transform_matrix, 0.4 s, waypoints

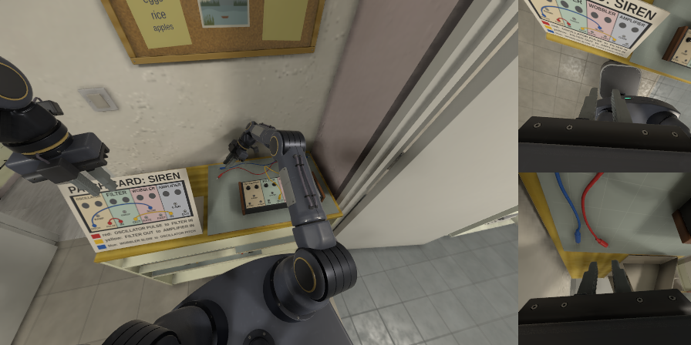R 653 -106 88, -4 71 -70, -100 -6 -1, 22. L 375 205 430, 0 0 -100, 0 -100 0, 22. Base. Camera 44 -30 745, 58 -24 -78, -39 -92 0
right matrix: 0.048 -0.998 -0.036 0.653 -0.700 -0.059 0.712 -0.106 -0.713 -0.009 -0.701 0.088; gripper: 0.022
left matrix: 1.000 -0.002 0.002 0.375 -0.002 -1.000 0.004 0.205 0.002 -0.004 -1.000 0.430; gripper: 0.022
base: 0.000 0.000 0.000

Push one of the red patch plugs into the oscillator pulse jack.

right matrix: 0.027 -0.999 -0.033 0.655 -0.641 -0.043 0.766 -0.099 -0.767 0.000 -0.642 0.068
left matrix: 1.000 -0.002 0.001 0.374 -0.002 -1.000 0.004 0.206 0.001 -0.004 -1.000 0.430
